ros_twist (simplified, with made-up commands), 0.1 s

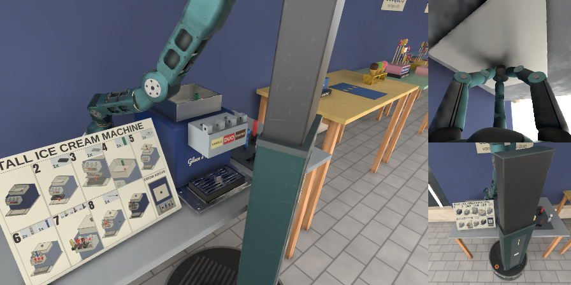R 591 41 760, 31 29 -90, -27 94 21, 22, tips 0 -18 152, 18 11 152, -16 9 150. Base. Camera -201 616 1312, 38 -79 -47, -89 -45 5

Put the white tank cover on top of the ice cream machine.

twist: {linear: {x: -0.004, y: 0.000, z: 0.056}, angular: {x: 0.00, y: 0.00, z: 0.00}}
gripper: {position: 0.007}
thumb: {thumb_x: 0.000, thumb_y: 0.000, thumb_z: 0.000}
index: {index_x: -0.011, index_y: -0.010, index_z: -0.010}
middle: {middle_x: 0.010, middle_y: 0.000, middle_z: -0.010}
cmd_vel: {linear: {x: 0.000, y: 0.000}, angular: {z: 0.00}}
